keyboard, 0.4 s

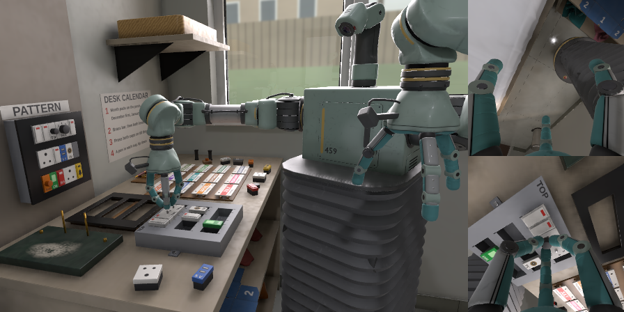R -190 314 756, 0 100 0, -25 0 97, 11, tips 0 -13 146, 13 7 146, -12 7 146. L 268 170 439, 0 100 0, -71 0 70, 142, tips 0 82 147, 71 -41 147, -71 -41 147. Base. Camera 398, -1 24 97, 100 3 0

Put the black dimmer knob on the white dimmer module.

R> f2 x11
